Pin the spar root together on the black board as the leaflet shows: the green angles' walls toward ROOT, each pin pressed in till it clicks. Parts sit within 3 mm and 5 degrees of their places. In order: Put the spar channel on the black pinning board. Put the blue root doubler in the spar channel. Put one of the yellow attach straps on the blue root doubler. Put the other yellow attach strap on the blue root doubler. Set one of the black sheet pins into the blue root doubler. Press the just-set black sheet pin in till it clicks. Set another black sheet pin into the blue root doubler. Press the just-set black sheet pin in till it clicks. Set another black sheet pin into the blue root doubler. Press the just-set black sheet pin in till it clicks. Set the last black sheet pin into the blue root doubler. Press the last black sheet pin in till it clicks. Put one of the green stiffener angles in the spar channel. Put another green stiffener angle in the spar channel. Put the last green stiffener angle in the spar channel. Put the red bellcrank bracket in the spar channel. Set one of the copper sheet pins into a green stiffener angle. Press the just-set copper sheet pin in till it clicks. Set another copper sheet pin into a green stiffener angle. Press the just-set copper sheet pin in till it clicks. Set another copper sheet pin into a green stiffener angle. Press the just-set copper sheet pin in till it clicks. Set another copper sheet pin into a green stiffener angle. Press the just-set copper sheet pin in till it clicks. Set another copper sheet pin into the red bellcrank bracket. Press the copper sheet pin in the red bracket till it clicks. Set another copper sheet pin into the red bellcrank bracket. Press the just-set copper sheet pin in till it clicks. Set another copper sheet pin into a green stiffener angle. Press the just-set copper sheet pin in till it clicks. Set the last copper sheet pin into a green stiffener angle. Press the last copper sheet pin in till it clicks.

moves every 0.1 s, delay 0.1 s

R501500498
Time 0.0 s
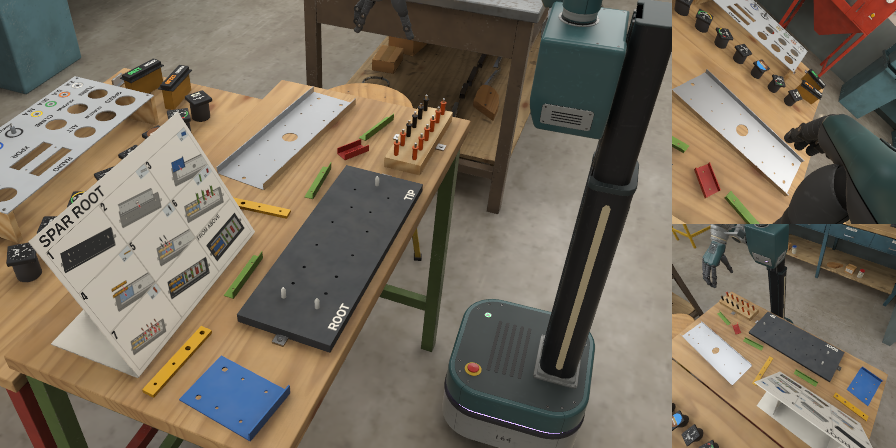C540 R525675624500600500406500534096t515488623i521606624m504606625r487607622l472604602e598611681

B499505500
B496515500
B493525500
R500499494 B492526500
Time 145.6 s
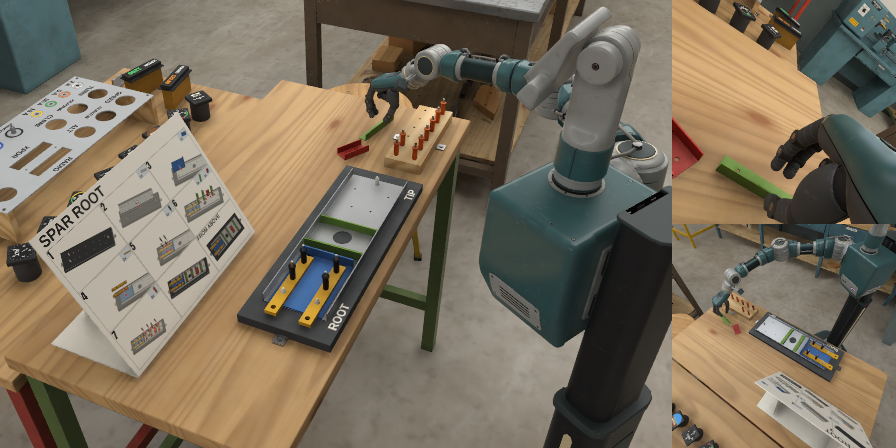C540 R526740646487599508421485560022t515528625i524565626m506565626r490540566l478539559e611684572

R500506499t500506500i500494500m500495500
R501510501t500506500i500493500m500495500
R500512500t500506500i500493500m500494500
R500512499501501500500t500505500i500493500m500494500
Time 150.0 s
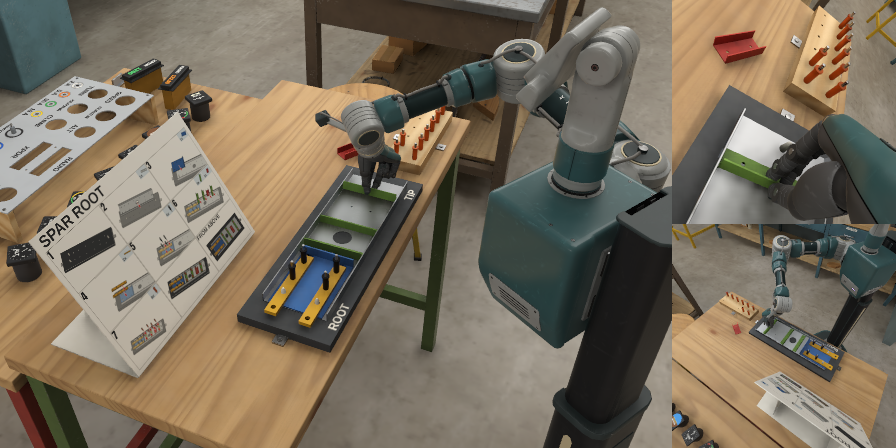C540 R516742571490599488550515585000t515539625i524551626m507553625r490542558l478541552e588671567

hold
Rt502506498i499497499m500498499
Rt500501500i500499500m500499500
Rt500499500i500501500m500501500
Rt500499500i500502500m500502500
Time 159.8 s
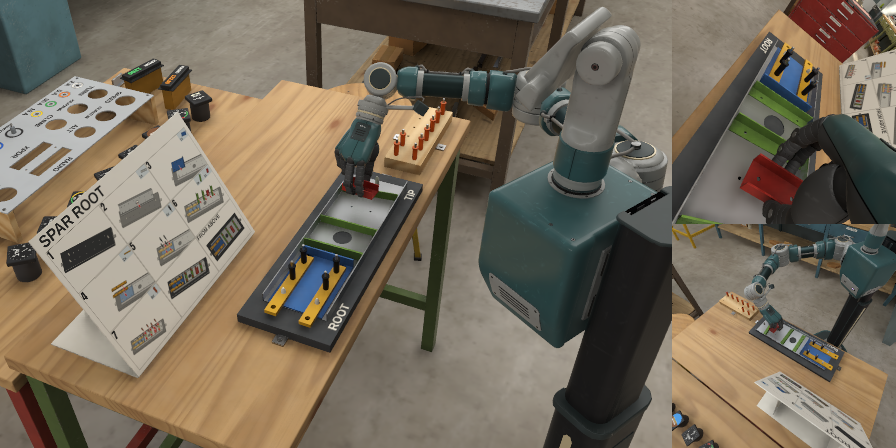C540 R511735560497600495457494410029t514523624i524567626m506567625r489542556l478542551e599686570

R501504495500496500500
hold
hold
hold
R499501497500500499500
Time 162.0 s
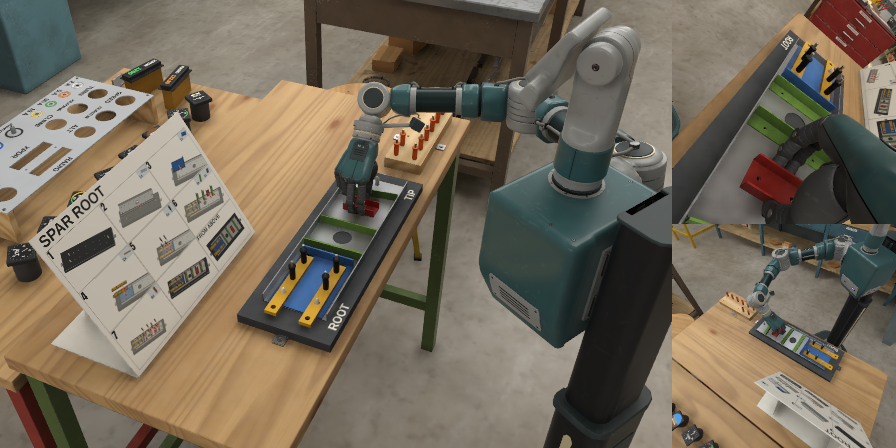C540 R512744559499600495460495408032t515521625i524568626m506568625r490543556l478542551e597691569

Rt500498500i500503500m500503500
Rt500497500i500503500m500503500
Rt500493500i500507500m500507500r500498503l501498502
Rr500497504l500499503
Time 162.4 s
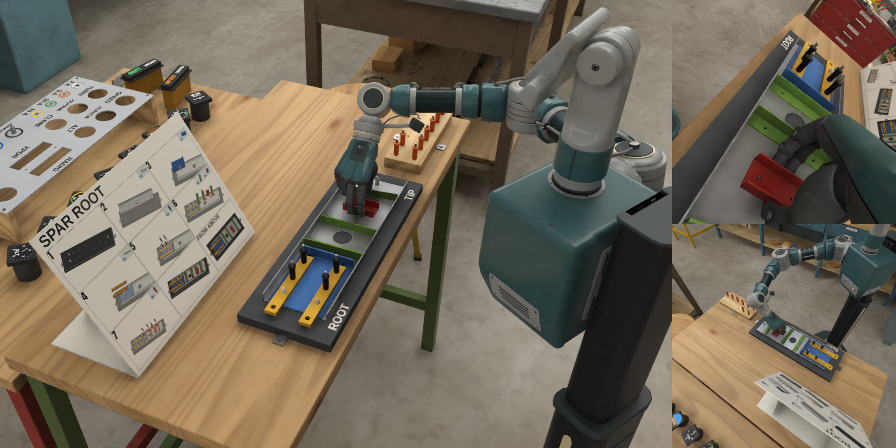C540 R512744559499600495460495408038t515519624i524572626m506572625r490543557l478541552e597691569

R500500499t500493500r500498507l501498506
hold
Rr500500504l500500502
Rt501498500l500500502
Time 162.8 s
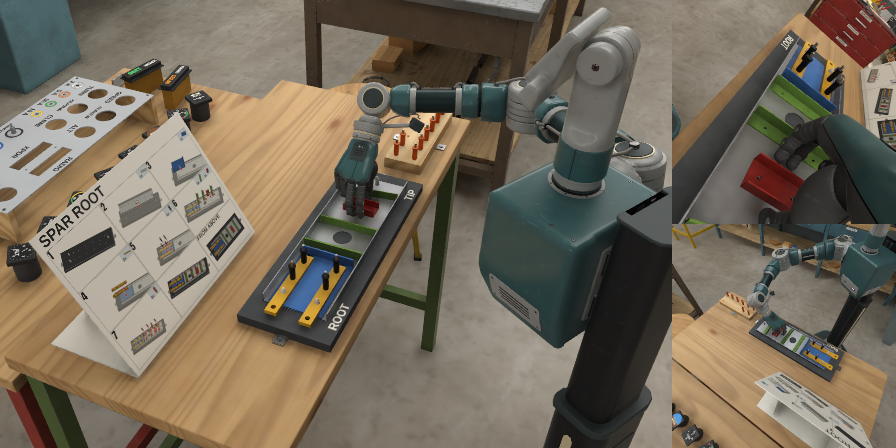C540 R512744559499600495460495408047t515514624i524577626m506576625r490540564l478540557e597691569

R500498498r500500502
R500496498t501499500r500500502
R500489499t500502500l501500501
R500482499t500504500l501500501
R500479498
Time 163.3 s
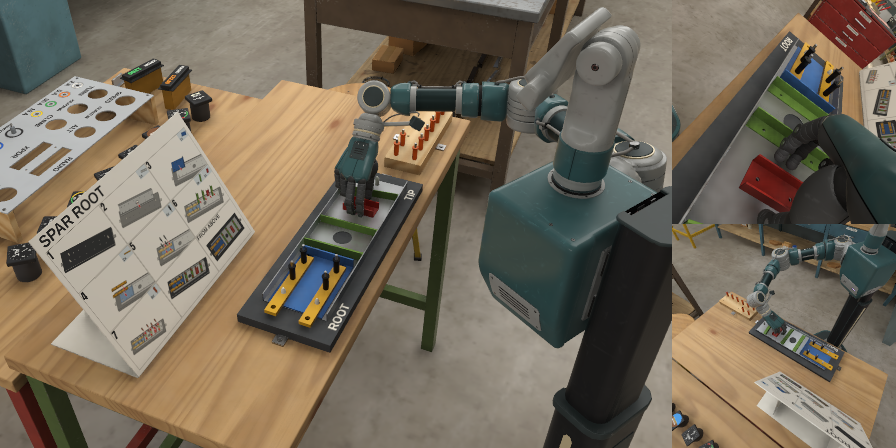C540 R512741559499600495460495408048t516514624i524577626m506576625r490540566l479539559e598689569

R500480498e501489501
R500486499e499490501
R500493499t499501500
hold
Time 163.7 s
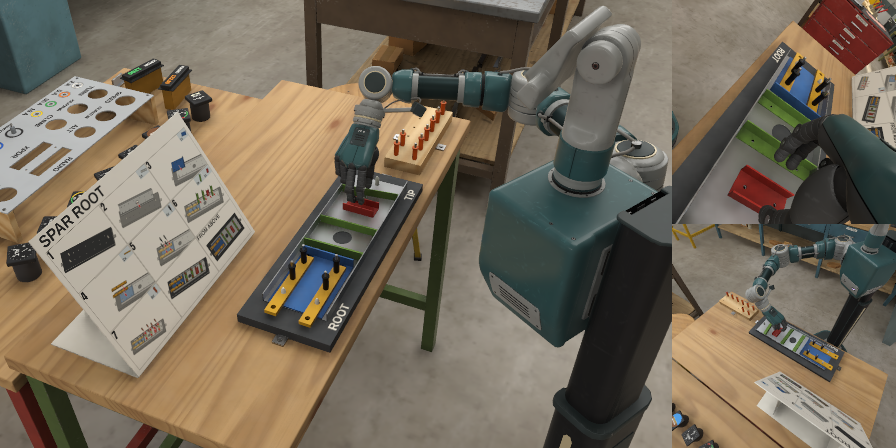C540 R512734559499600495460495408045t516517624i524577626m506576625r490540566l479539559e598685570

hold
hold
R505494511500507500500t500505500i500494500m500495500
R511488525500514500500t500510500m500490500
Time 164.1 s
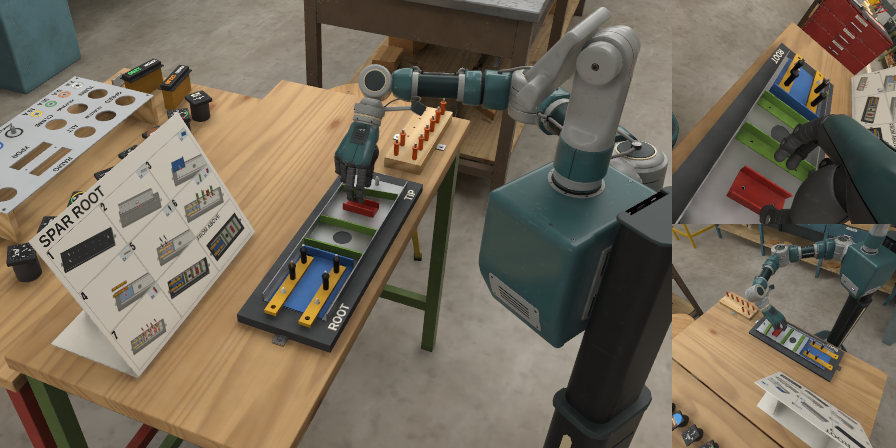C540 R512733560499600495457495410042t515518624i524575626m506576625r490540566l479539559e599685570

R517488536501520501500t500504500i500494500m500495500
R519492541501524501500t500504500i500494500m500495500
R520494544500525500500t500499500i500499500m500499500e531495503
R520495544500525500500t501513497i499494498m500493498r500500499l500500499e528494502
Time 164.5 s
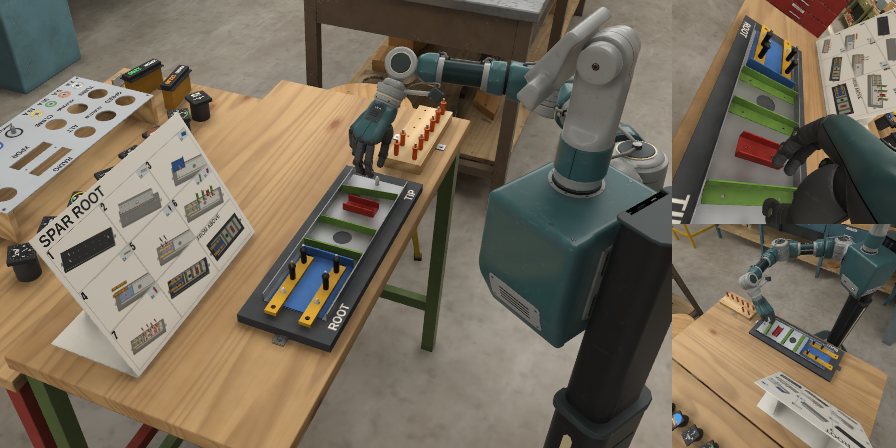C540 R521729578496600496429494429029t515524624i524568626m506568625r490540566l479539559e613683572

R520495544501526500500t500501500i500498500m500498500r501500500l500500501e527495501
R520497544501526500500t501507499i500495499m500497499r500500499l500499500e524497500
R520497544501525500500t502517495i499490498m499492497r500500498l500500498e521497499
R519498541501524500500t500498501i500501501m500502501r500500501l501500500e518495499
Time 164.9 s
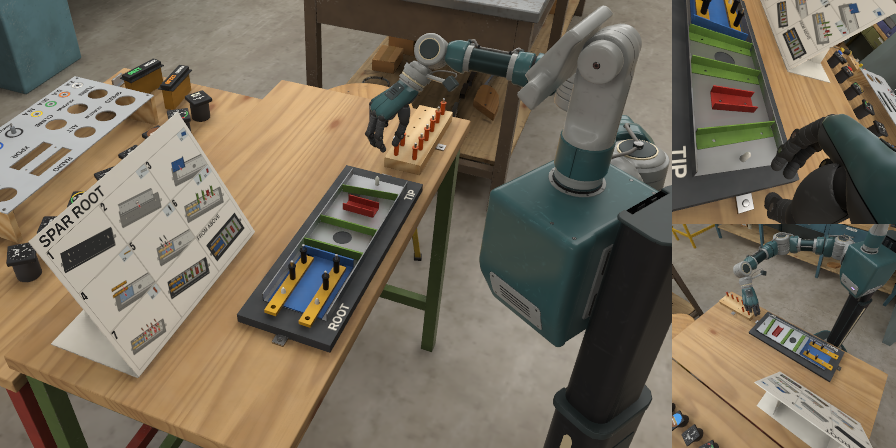C540 R529727598495600498408494461013t516534623i523562624m506563624r490540565l479539559e624681572

R514503531501519500500i500504501r500500501l500500501e512499499
R509508519501512500500
R504508508
hold
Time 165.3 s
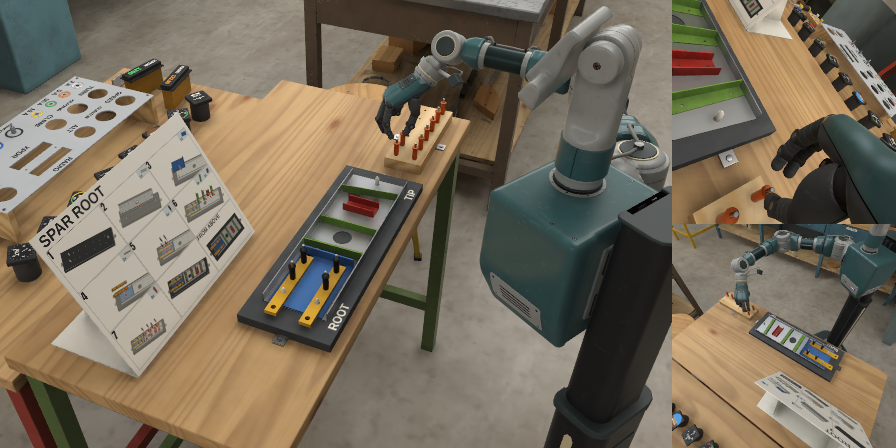C540 R534730609494600499402494480023t515528625i523566625m506567626r490540566l478539560e628681572

hold
hold
R499504498
R499510498
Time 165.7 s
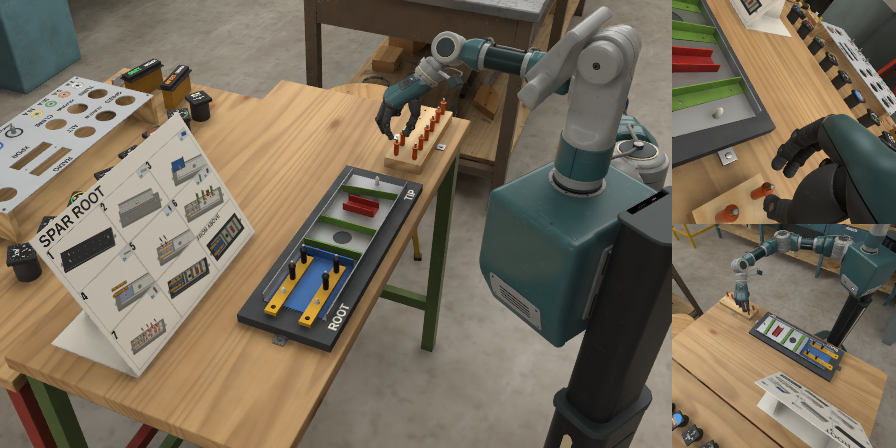C540 R534730609494600499402494480024t515527625i523566625m506567626r490540566l478539560e628681572

R499515498
R500516498
R500514498
R500510498
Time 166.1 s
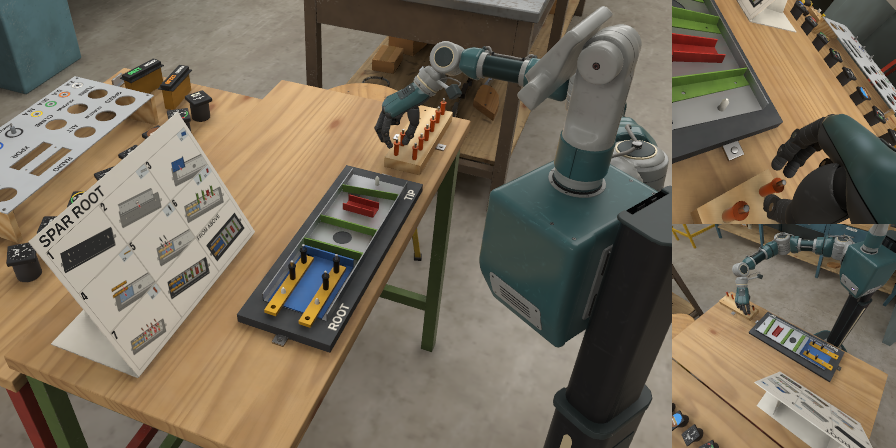C540 R534738609494600499402494480024t515527625i523566625m506567626r490540566l478539560e627685572

R500505499
R500501499
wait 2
Rt500507500i500495500m500494500
hold
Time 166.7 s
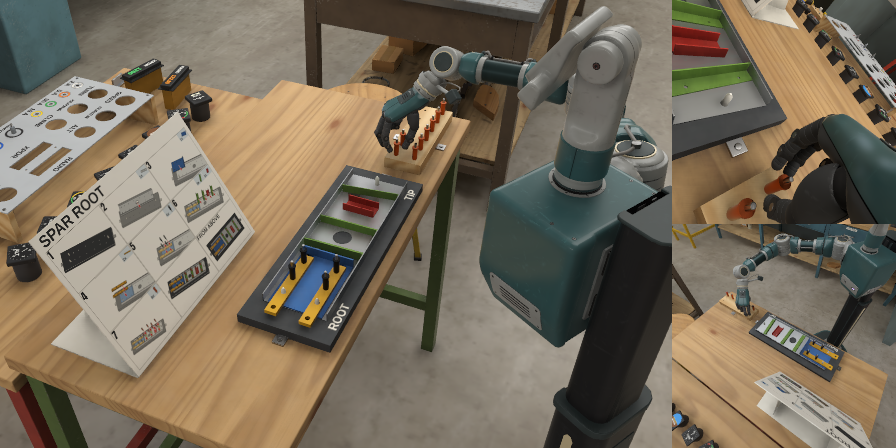C540 R534739609494600499402494480024t515527625i523566625m506567626r490540566l478539560e627685572

Ri500495500m500494500
Rt500505500i500495500m500494500
Rt500505500i500495500m500494500
Rt500505500i500495500m500494500
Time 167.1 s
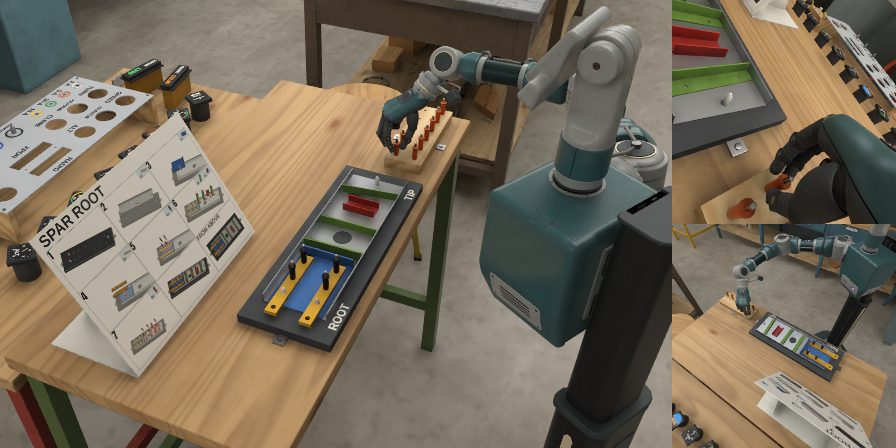C540 R534739609494600499402494480008t515535625i524558625m506558626r490540566l478539560e627685572

Rt500500499i500495500m500499499
Ri500495500
Rt500503499m500497499
Rt500508498i500499499m500495499r500500499l501500499
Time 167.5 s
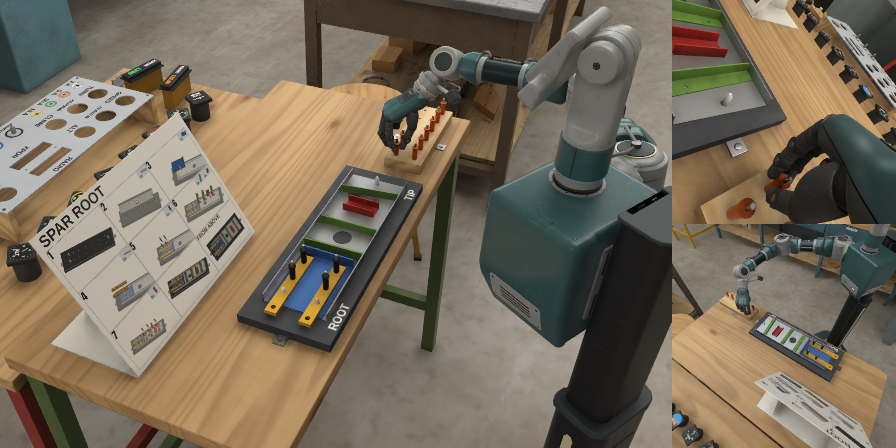C540 R534739609494600499402494480006t515535624i524553626m506557626r490540566l478539560e627685572

R500490498r500500497l501500497
R499473498
R496460492501502500500r500500497e501480502
R490457481500504500500t500506499r500501498l500501498
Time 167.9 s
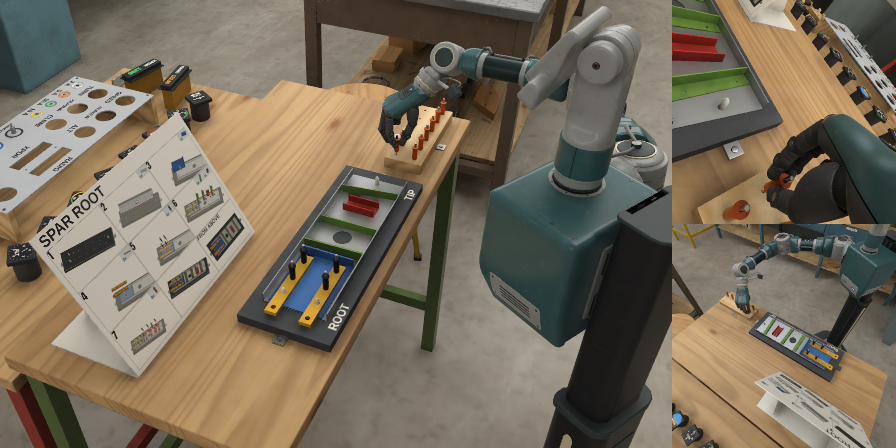C540 R533731609494600499402494480004t516536624i524554625m507557626r490540563l479539557e628681572

R483467470500506500500
R477485460500509499500
R473498454500510499500e496488500
R472504452500510500500e493488500
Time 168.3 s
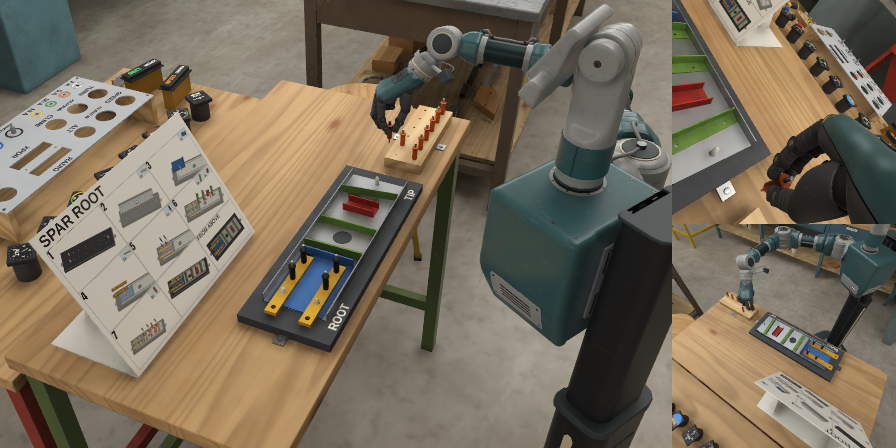C540 R526721595495600500401495491004t516537625i524555625m507557627r490541562l479540556e628674572

R473506452500511500500
R473506452500511500500
R473506452500511501500
R473507452500511501500
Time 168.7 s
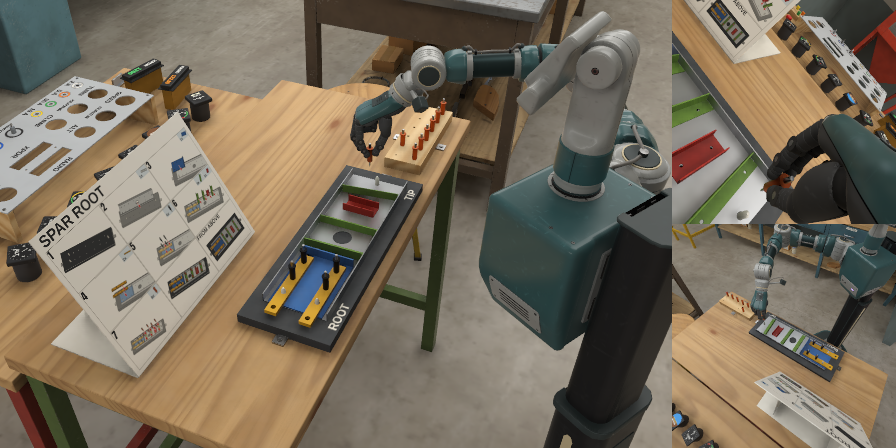C540 R514723574495600501400495506004t516537625i524555625m507557627r490541562l479540556e621669572

R473507452500510500500
R473506452500510500500
R473507452500511500500e460499496
R473507452499511501500e457499493
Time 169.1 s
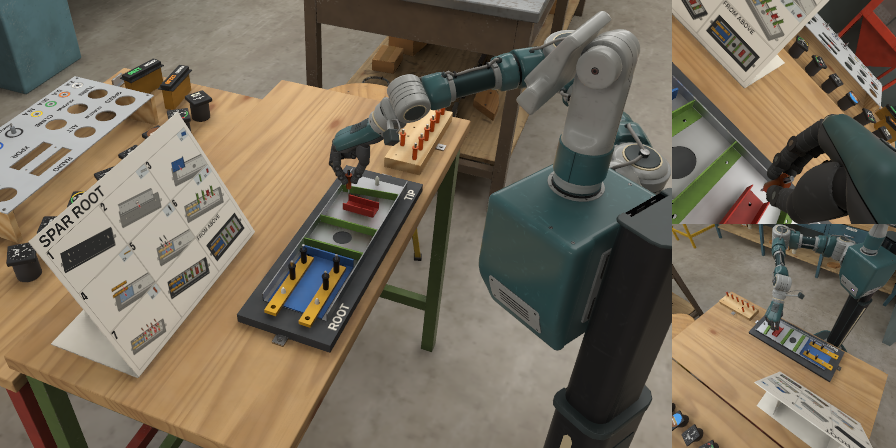C540 R502727554495600502402495521004t516537625i524555625m507557627r490541562l479540556e604668571

R474507454499511501500
R476508456500510500500
R480509464500508500500
R486513475500505500500
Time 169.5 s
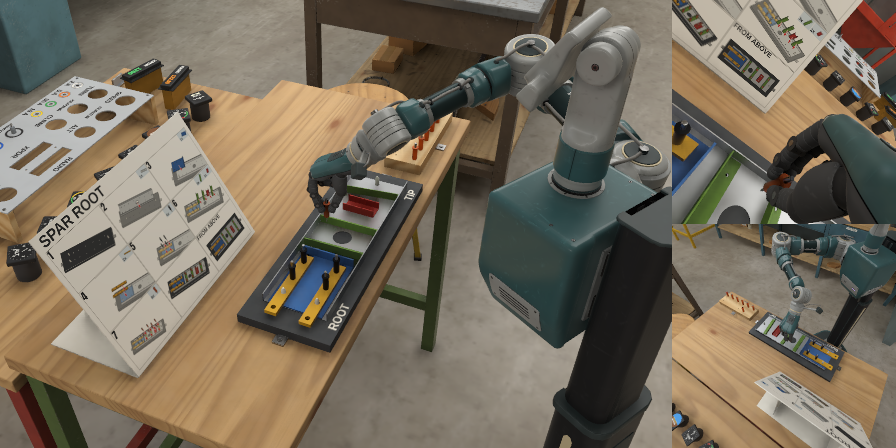C540 R491730535495600502407495536004t516537625i524555625m507557627r490541562l479540556e586670566

R493512486500503500500
R498506494
R500502498
hold
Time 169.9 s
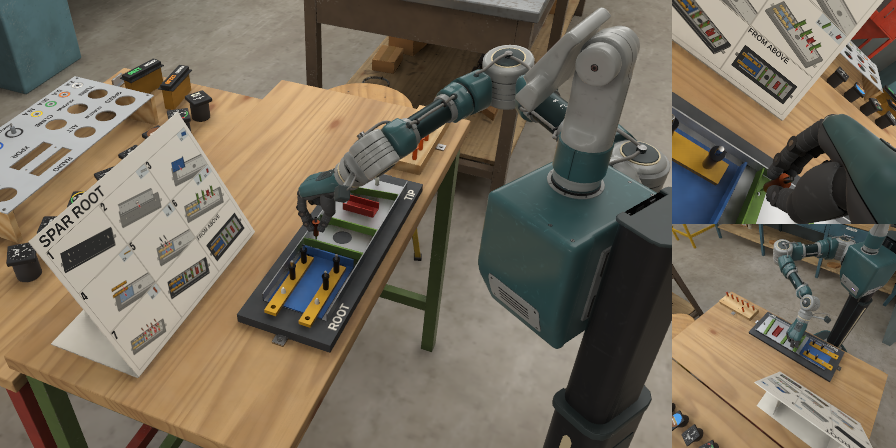C540 R488734530495600502408495540004t516537625i524555625m507557627r490541562l479540556e582672565

hold
hold
hold
R500500500
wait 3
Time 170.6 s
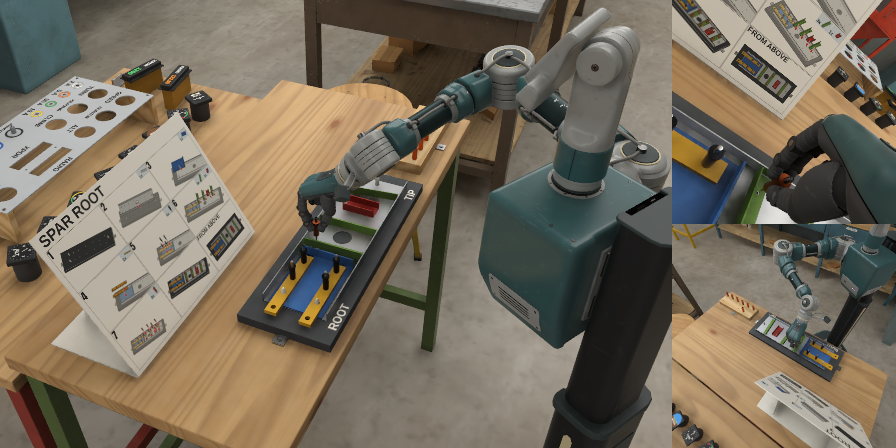C540 R488735530495600502408495539004t516537625i524555625m507557627r490541562l479540556e582673565

R500502498503500499500
R500505497505500499500
R499505497504500499500
R500504498
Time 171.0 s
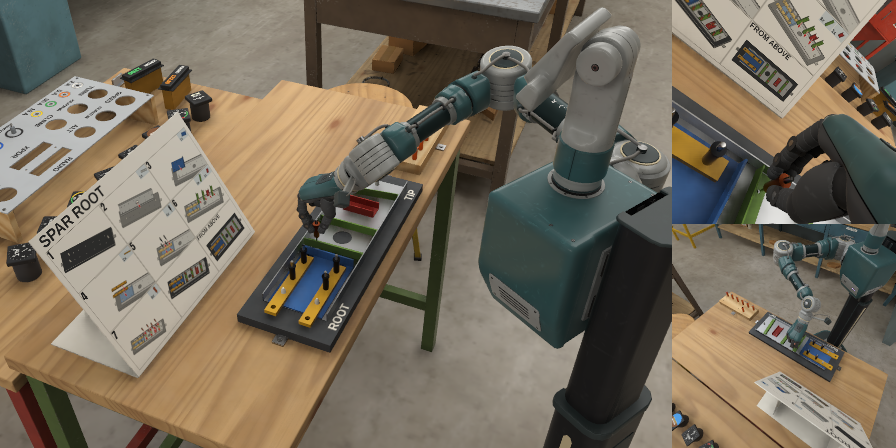C540 R488736530497600506408495539004t516537625i524555625m507557627r490541562l479540556e580673564

R500503498
R500502498
R500501498
hold
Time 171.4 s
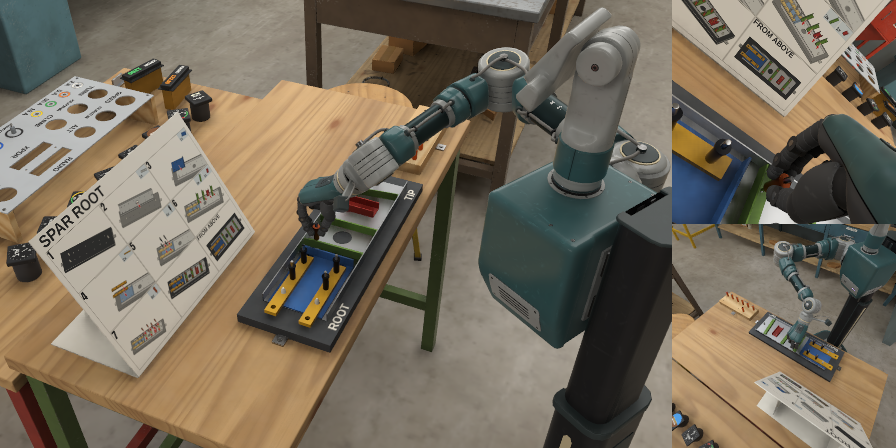C540 R488737530497600506408495539004t516537625i524555625m507557627r490541562l479540556e580673564

hold
R500501499t500510497i499497499m499493497r500500499l500500499
R500502499t501516495i498494498m499490495r500501498l500501498
R500503499t501519493i498492497m499489494r500500497
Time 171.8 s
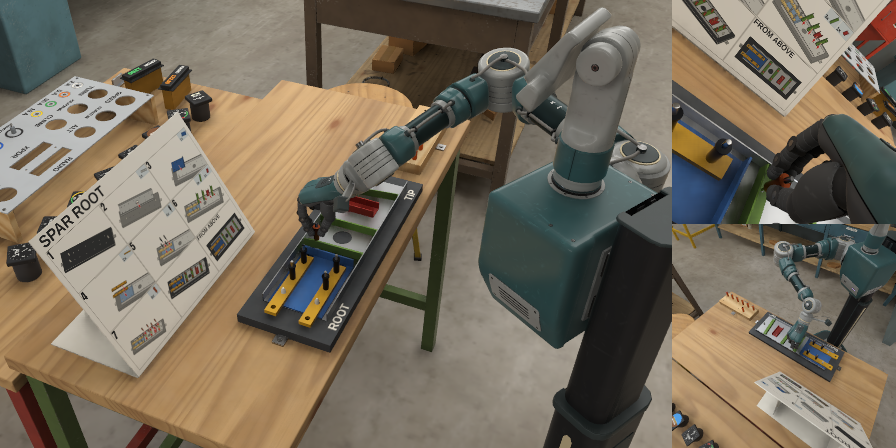C540 R488738530497600506408495539003t516537625i524554625m506556626r490541561l478540555e580674564

R500505498m499489494l500501498e498500499
R501507498r500501497l500501498
R501507499l500501498
R501507499
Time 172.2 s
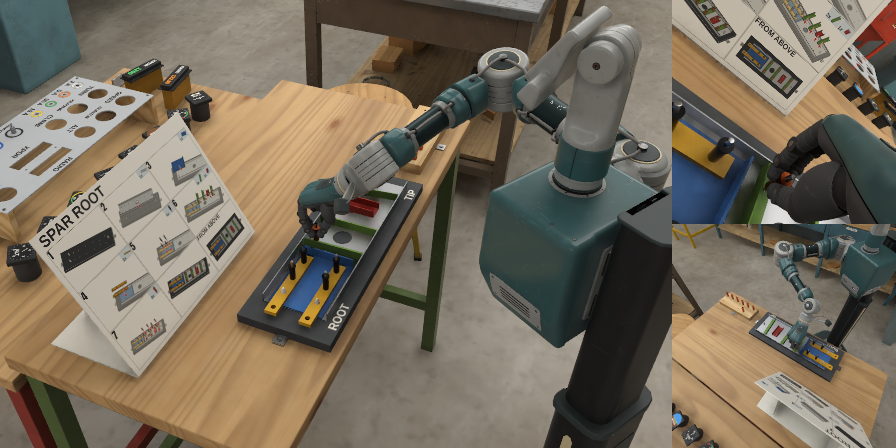C540 R489739530496600507408494539001t516539624i524553625m506556625r490542557l478542552e580673564

hold
Rm500488495r499501499l500500499
hold
R500503499t500512496i499495498m500491496
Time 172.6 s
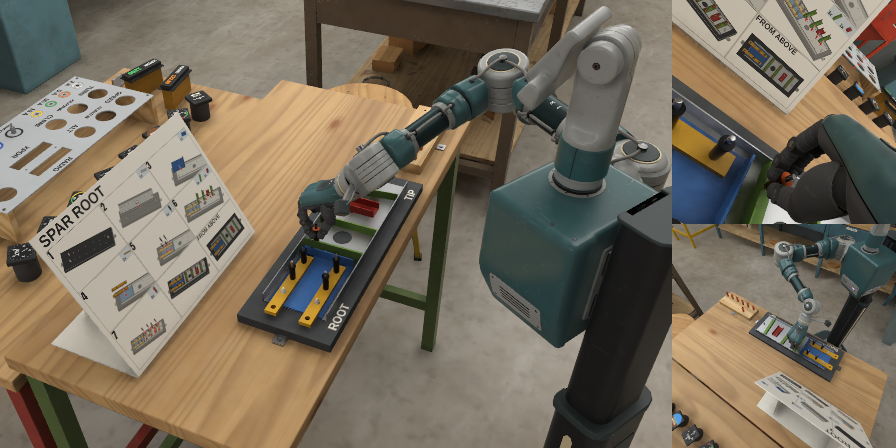C540 R489739530497600507408494539001t516539624i524553625m506557626r490543556l478542551e580674564

R500502499t500504499i499498500m499497499r501500500
R499500499t500499500i500501500m499500500r501499501l500500501
R499499498t500499500i500501500m500501500
R500498498t500499499i500502499m500502499
